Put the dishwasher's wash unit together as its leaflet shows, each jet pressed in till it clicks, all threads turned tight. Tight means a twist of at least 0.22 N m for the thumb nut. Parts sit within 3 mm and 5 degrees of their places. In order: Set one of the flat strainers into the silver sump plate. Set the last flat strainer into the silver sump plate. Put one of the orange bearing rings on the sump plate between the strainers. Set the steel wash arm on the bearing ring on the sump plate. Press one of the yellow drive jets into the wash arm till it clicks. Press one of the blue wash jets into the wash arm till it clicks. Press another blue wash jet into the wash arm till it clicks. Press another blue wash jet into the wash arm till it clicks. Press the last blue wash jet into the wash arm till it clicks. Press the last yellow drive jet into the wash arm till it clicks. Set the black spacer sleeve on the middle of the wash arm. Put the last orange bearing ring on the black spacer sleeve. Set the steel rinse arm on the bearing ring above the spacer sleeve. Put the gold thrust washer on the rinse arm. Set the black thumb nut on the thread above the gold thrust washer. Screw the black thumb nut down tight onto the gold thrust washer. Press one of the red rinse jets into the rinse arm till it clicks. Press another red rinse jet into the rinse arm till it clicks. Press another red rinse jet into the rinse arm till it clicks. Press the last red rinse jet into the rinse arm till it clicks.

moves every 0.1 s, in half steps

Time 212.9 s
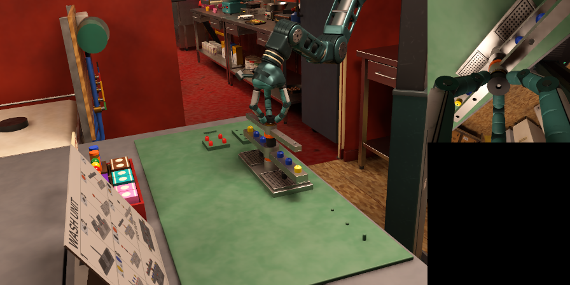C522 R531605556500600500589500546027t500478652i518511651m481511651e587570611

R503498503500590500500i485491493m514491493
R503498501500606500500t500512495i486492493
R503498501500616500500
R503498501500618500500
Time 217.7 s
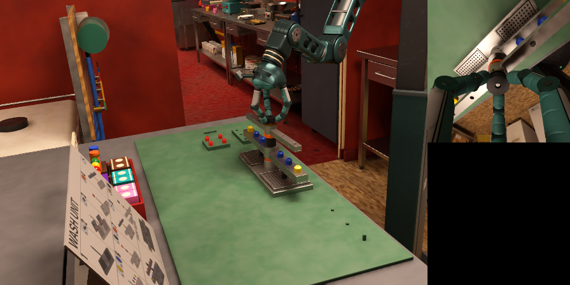C522 R531605556500600500583500555027t500477652i518511651m481511651e587571612

Rt500515493
R500498500500504500500
R500498500500516500500t500515493i484491491m516490491
R500498500500532500500m517490491
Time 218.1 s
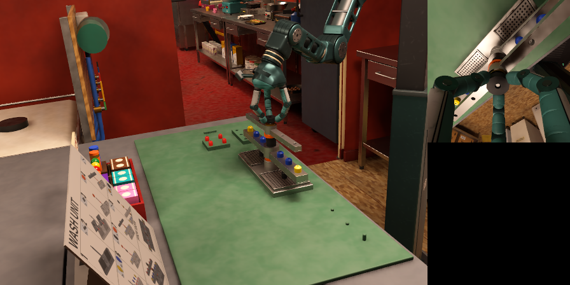C522 R531605556500600500587500549026t500478652i518510651m481511651e587571612

R500500500500562500500t500516493
R500500500500588500500i483490490m518489490
R500500500500606500500t500516492
R500500500502614499500i483490490
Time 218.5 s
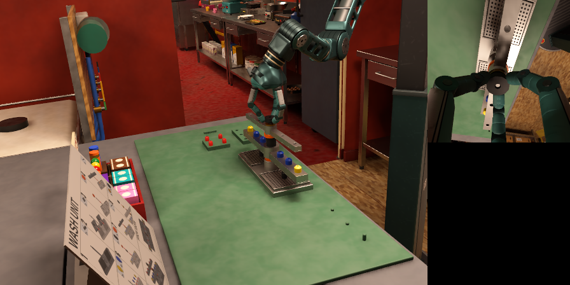C522 R531605556500600499599500488026t500478651i518510650m481511651e587567606

R500500500502618499500
R500500500500618500500t500517492i482489490m519488489
R500500500500614500500t500518491i481488488m520488488
R498500501500604500500t500514494i485491492m516490492
